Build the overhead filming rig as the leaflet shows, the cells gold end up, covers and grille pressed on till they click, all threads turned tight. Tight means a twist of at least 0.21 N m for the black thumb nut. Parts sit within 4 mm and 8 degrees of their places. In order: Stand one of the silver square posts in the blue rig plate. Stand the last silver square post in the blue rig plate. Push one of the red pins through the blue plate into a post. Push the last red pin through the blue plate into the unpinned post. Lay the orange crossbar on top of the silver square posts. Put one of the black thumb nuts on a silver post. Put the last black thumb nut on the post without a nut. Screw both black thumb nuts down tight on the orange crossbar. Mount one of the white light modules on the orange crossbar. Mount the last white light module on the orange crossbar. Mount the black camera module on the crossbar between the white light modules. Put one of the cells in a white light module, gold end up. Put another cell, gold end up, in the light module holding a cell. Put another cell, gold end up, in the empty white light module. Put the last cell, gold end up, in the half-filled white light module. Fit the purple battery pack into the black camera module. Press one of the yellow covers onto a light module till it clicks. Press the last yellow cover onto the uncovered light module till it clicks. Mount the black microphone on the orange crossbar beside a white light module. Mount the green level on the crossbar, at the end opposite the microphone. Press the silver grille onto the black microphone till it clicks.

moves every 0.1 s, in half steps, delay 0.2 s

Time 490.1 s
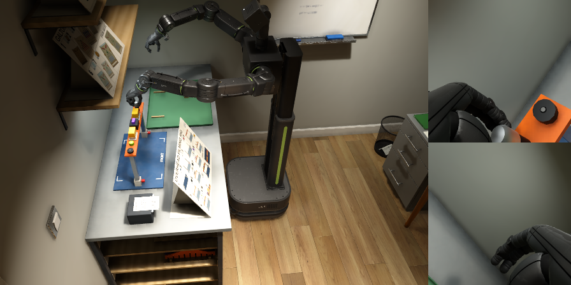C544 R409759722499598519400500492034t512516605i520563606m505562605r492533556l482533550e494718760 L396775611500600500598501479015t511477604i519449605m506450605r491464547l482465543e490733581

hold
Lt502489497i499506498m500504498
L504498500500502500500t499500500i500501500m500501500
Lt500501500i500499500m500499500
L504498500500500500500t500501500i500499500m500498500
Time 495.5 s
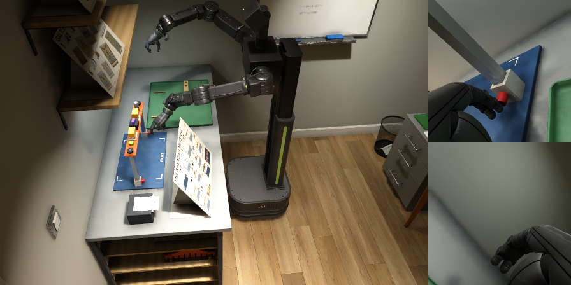C544 R409759722499598519400500492034t512516605i520563606m505562605r492533556l482533550e494718760 L415837631486598487572520567070t512502604i520419605m506420605r492467555l482468550e483759606

hold
L498500498
Li502498499
L502500498i502497499
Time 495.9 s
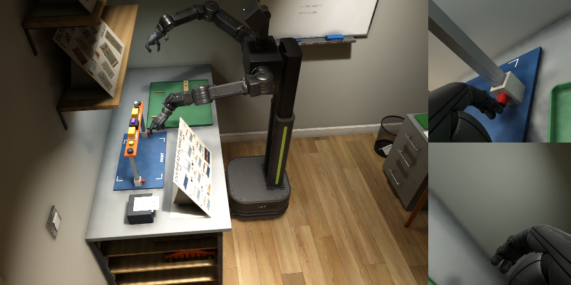C544 R409759722499598519400500492034t512516605i520563606m505562605r492533556l482533550e494718760 L414837631485598487571520567069t512502604i519421606m506420605r492467555l482468550e483759606

Li502496499
Li502495499
hold
Li502495499
Li502495500
L502498498i503494500
L514498499
L528498500
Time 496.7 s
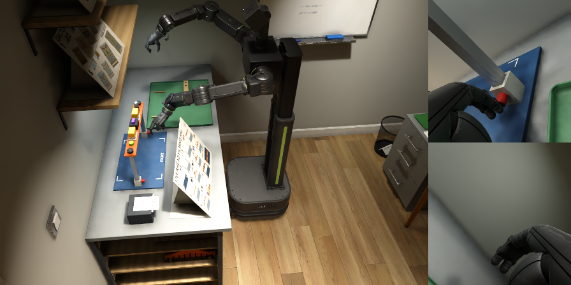C544 R409759722499598519400500492034t512516605i520563606m505562605r492533556l482533550e494718760 L414837631485598487571520567069t512502604i519421606m506420605r492467555l482468550e483759606

L542490501500504500500i502495499
L552476499500508498500i499501499
L559452494500516496500i498503500
L563428490500528494500i498503500e509428426
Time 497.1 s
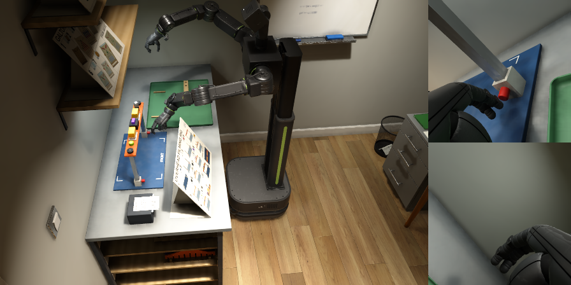C544 R408759722499598519400500492034t512516605i520563606m505562605r492533556l482533550e494718760 L418837631485598487572520566072t512502604i522415605m506420605r492467555l482468550e483758604

L561402484501542492500e520404409
L558386478501552488500e533392398
L552374473503562486500e549388389
L546370469503568486500e563396388
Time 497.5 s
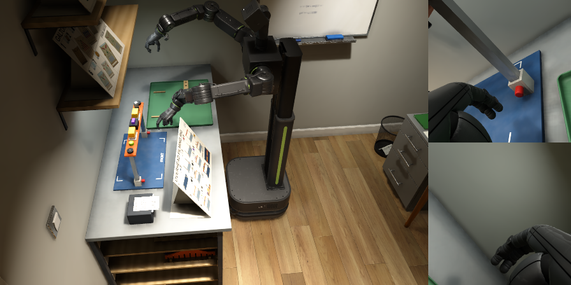C544 R409759722499598519400500492034t512516605i520563606m505562605r492533556l482533550e494718760 L427826630485598489582518554070t512502604i520419605m506420605r492467555l482468550e485748593

L540368466503574484500e580412381
L538368464503578484500e590436383
L534376464503578484500
L532386464503574486500
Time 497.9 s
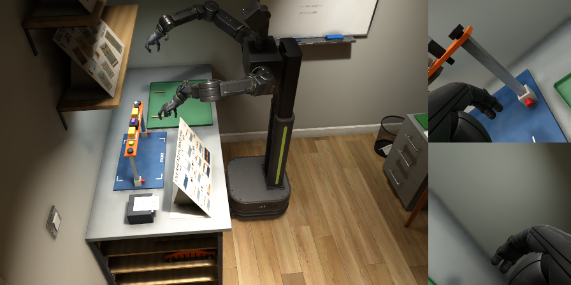C544 R409759722499598519400500492034t512516605i520563606m505562605r492533556l482533550e494718760 L434806625490599495597511521070t512502604i520419605m506420605r492467555l482468550e493731576

L530406470503566488500
L528424476503558490500
L523444481503546492500
L519458485502536494500
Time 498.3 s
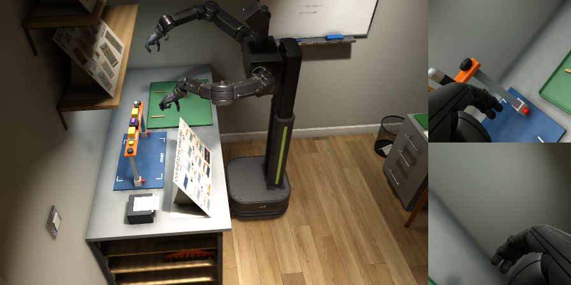C544 R409759722499598519400500492034t512516605i520563606m505562605r492533556l482533550e494718760 L439789620497600498598503482070t512502604i520419605m506420605r492467555l482468550e507723560

L513474491502524496500
hold
hold
hold
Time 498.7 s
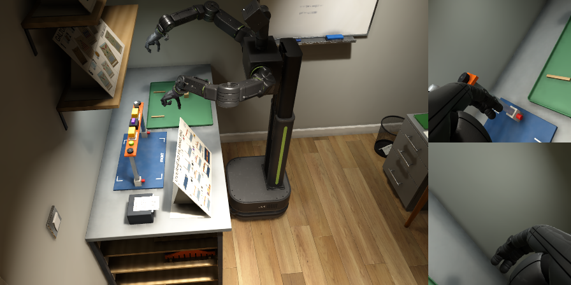C544 R409759722499598519400500492034t512516605i520563606m505562605r492533556l482533550e494718760 L442783618500600499593500463070t512502604i520419605m506420605r492467555l482468550e514722555

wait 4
L504500502
hold
hold
hold
